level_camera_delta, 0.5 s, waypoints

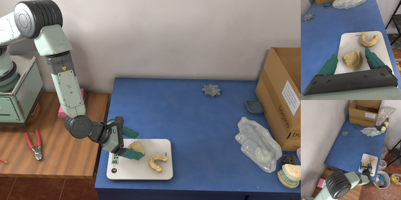R -38 762 607, 78 61 14, 17 0 -98, 84. Camera 809, 1 67 74, 100 -2 0

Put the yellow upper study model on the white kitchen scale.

R464423493500500500508
